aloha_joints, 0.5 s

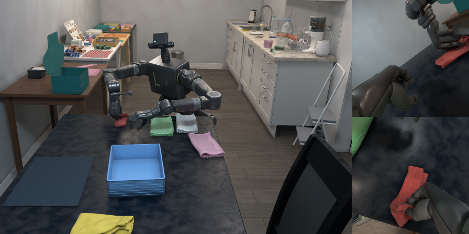R joints 103 4 -87 62 91 -98 28, 526 6 789, -60 -35 -72, 62 36 -69, 0, tips 14 36 125, 23 50 125, 4 52 126, -13 47 122, -27 49 109. L joints 82 66 -73 100 100 -26 -22, 613 238 807, 34 -30 -89, -66 60 -45, 30, tips 15 -24 124, 21 -69 125, 4 -69 125, -12 -69 122, -28 -71 109. Torso joints 133. Base. Camera 1905 1647 1632, -71 -60 -37, -65 76 2
[1.438, 1.156, -1.274, 1.746, 1.754, -0.456, -0.383, 0.31, 0.015, -0.024, 0.124, 0.021, -0.069, 0.125, 0.004, -0.069, 0.125, -0.012, -0.069, 0.122, -0.028, -0.071, 0.109, 1.804, 0.067, -1.520, 1.089, 1.591, -1.715, 0.494, 0.00, 0.014, 0.036, 0.125, 0.023, 0.050, 0.125, 0.004, 0.052, 0.126, -0.013, 0.047, 0.122, -0.027, 0.049, 0.109, 0.133, 0.000, 0.000, 0.000]

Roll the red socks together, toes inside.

[1.438, 1.156, -1.274, 1.746, 1.754, -0.456, -0.383, 0.31, 0.015, -0.023, 0.124, 0.021, -0.069, 0.125, 0.004, -0.069, 0.125, -0.012, -0.069, 0.122, -0.028, -0.071, 0.109, 1.800, 0.104, -1.509, 1.151, 1.590, -1.702, 0.592, 0.00, 0.015, 0.039, 0.123, 0.022, 0.057, 0.126, 0.004, 0.057, 0.125, -0.012, 0.053, 0.121, -0.028, 0.058, 0.109, 0.133, 0.000, 0.000, 0.000]
